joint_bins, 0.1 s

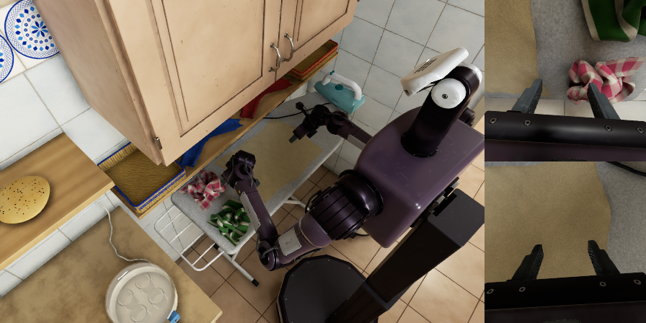R joints 3 5 -5 93 -18 -72 20, 545 -188 969, 39 4 -92, 7 -100 -1, 66. L joints 13 17 -20 88 -32 -70 57, 561 178 969, 39 4 -92, -8 100 1, 67. Torso joints 945. Base. Camera -73 606 2140, 46 -36 -81, -63 -78 -2

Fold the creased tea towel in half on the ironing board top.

132 130 129 121 128 142 126 135 135 133 108 125 148 134 130 136 128 128 128 128
